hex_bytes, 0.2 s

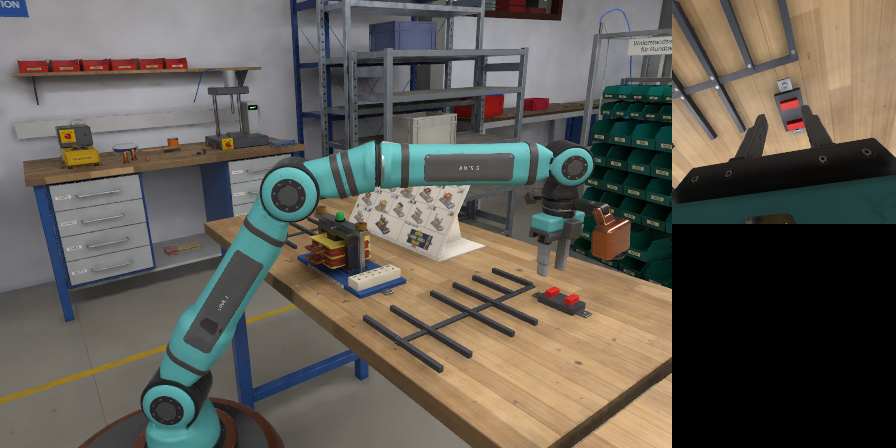R 447 412 920, -1 100 0, 86 1 50, 48. Base. Camera 495, -1 31 95, 100 3 0

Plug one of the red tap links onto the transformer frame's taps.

7ED8218597F180C7D6912800800800
